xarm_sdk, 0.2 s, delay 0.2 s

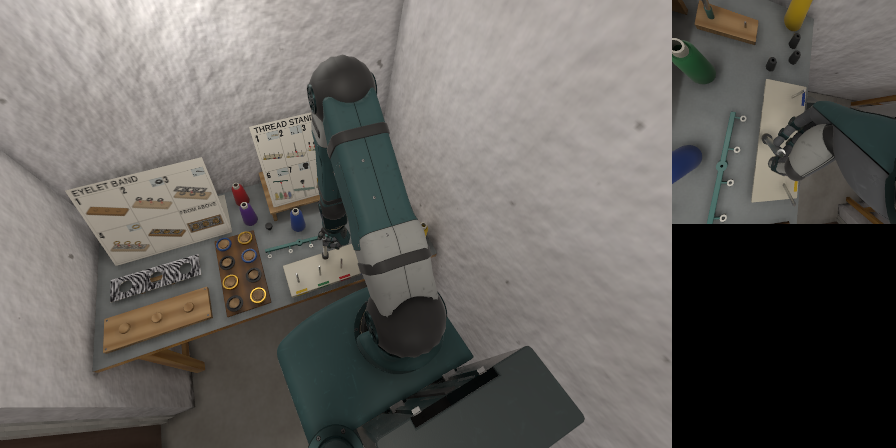R 434 -31 152, 40 45 -80, -53 -60 -60, 12, tips 14 30 123, 22 61 125, 4 53 124. Base. Camera 1 143 1021, 46 -23 -86, -44 -90 0
arm.set_servo_cartesian([433.5, -30.7, 152.1, -142.9, -0.2, -41.6])
arm.set_gripper_position(108)
arm.move_thumb(14.3, 29.5, 123.4)
arm.move_index(22.5, 60.5, 125.2)
arm.move_middle(3.8, 53.0, 124.2)
base.move(0.0, 0.0, 0.0)

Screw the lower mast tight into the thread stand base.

arm.set_servo_cartesian([432.1, -29.4, 151.9, -143.0, 0.0, -78.1])
arm.set_gripper_position(1)
arm.move_thumb(14.9, 29.6, 123.4)
arm.move_index(21.6, 60.3, 125.3)
arm.move_middle(3.8, 52.9, 125.2)
